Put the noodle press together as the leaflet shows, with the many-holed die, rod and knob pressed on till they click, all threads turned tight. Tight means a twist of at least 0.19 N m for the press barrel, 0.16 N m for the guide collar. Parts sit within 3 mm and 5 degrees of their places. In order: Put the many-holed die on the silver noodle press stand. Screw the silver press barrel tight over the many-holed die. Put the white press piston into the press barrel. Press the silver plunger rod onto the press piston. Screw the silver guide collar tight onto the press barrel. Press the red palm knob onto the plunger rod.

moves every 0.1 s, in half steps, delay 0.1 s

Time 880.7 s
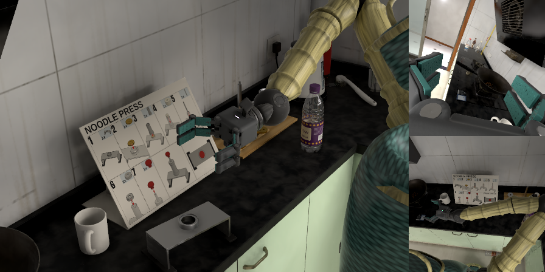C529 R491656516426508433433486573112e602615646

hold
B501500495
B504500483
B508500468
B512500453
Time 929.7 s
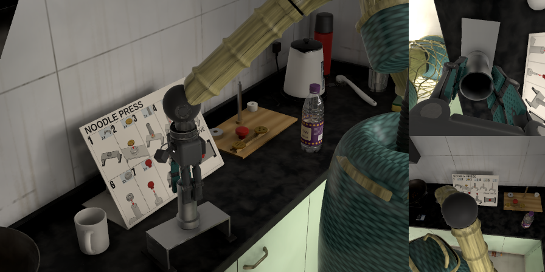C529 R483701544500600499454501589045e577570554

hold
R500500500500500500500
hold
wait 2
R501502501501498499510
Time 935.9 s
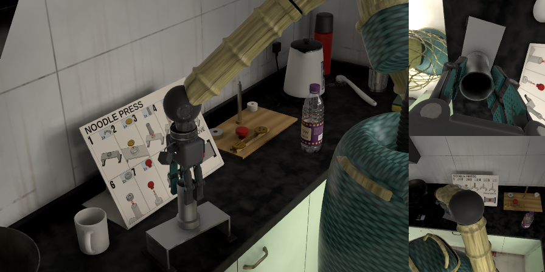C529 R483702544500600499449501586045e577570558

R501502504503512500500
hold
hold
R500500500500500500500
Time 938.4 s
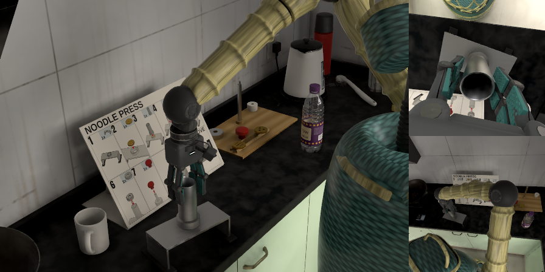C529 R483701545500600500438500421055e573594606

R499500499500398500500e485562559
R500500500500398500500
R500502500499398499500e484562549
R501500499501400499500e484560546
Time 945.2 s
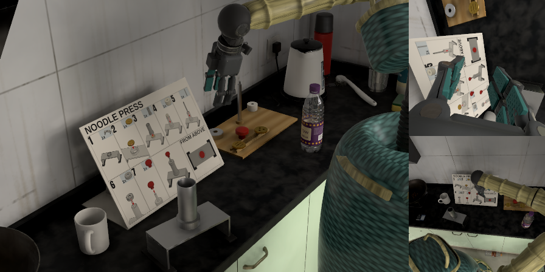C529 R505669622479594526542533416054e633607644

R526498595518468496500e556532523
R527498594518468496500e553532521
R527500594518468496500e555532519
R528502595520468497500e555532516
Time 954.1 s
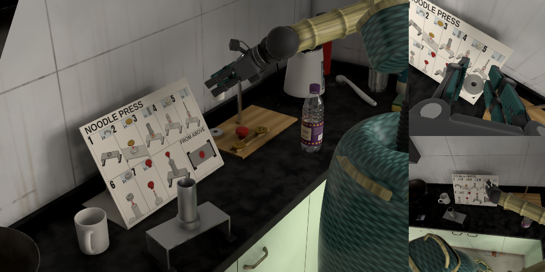C529 R502668624425560528535500594037e655616648

R467508395499488499500e435472491
R469508396500488500500e434474489
R469510396499488501500e432476488
R467510398499488501500e427476485
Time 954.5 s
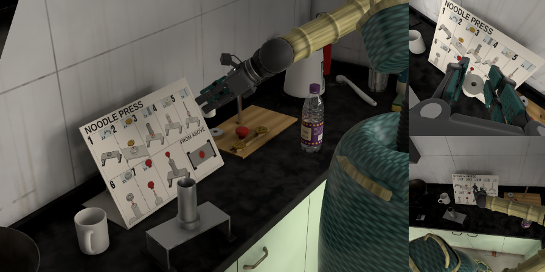C529 R495670601423561521526500596037e640610646

R467510398500486500500e424478482
R469512396500486500500e421480479
R470512398500488500500e418482476
R472514399500488500500e417484475
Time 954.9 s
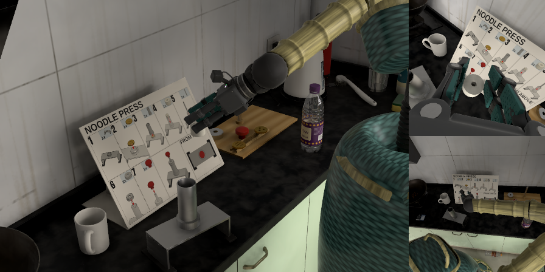C529 R488673578422561514517500599037e622605641

R470514398499488501500e416484471
R469514399499488501500e416486468
R472512408500488500500e421492468
R477510422500490500500e435494471
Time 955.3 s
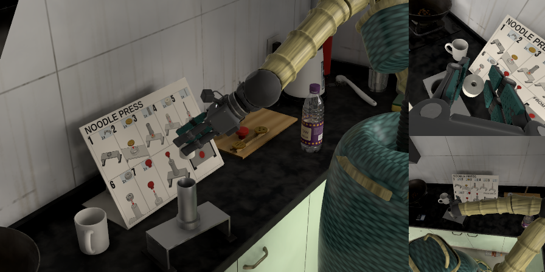C529 R481676556421560507509500600037e603601633

R484506443e454496478
R489502466500496500500
R495500486
hold
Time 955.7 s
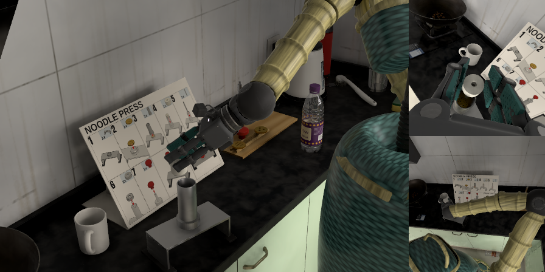C529 R478677545421561504504500600037e596600629

hold
hold
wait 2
R501500501
hold
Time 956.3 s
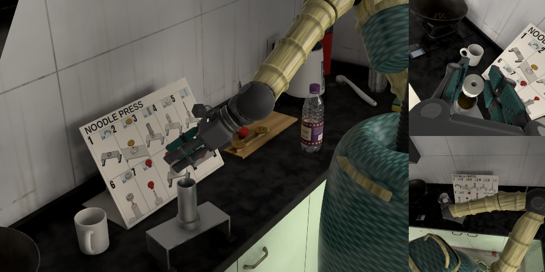C529 R478677545421561504504500600037e596600629

hold
hold
R506502497
R514508497
R520518497
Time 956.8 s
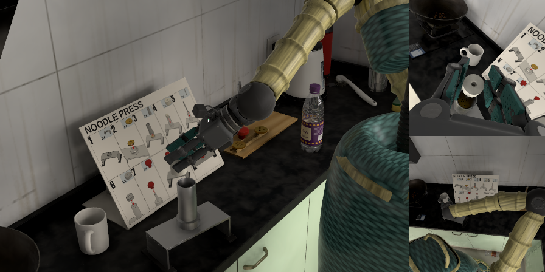C529 R479678545421561504504500600037e597600630

R520526497
R514528497e491518514
R506524497e487518513
R500522500e487512507
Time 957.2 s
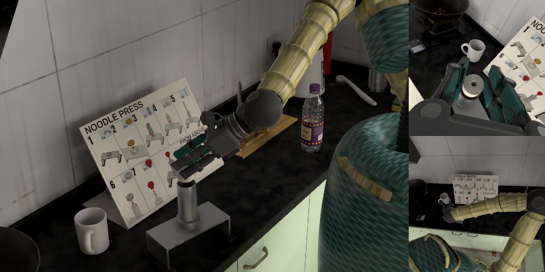C529 R483683545420561503504500600037e595604632

R500520500e490510504
R500516500e491510506
R500512500e493508504
Re496504501
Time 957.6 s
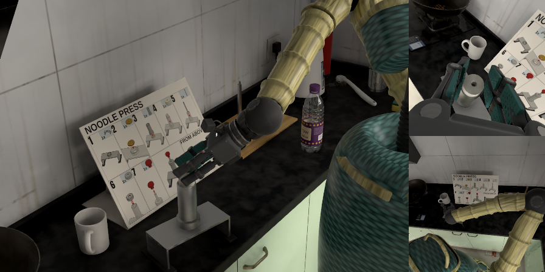C529 R483687545420561504504500600037e593606633

R500502497
hold
hold
R500500500499498501510
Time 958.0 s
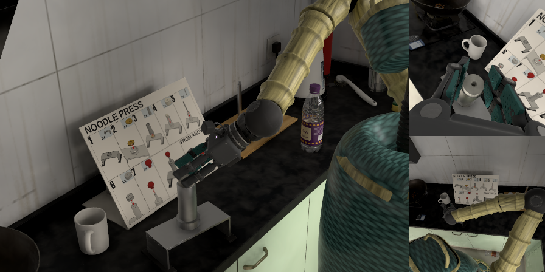C529 R483688545421561504504500600037e593606633

hold
R500500500500500500500
hold
R499498499
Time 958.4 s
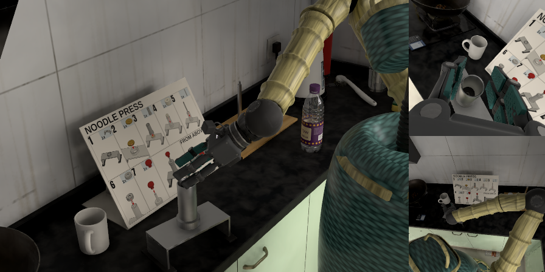C529 R483688545420560503504500600047e593606633

R500488500
R501474504500502500500
R507464521500506500500
R512462544500512500500
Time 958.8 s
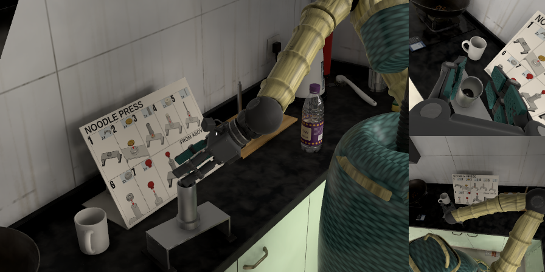C529 R483684545420560504505500600047e597603632

R522472574500518500500e563490516
R526484595500520500500e572504528
R527496605499522499500e573512532
R530504608499522499497e570516529
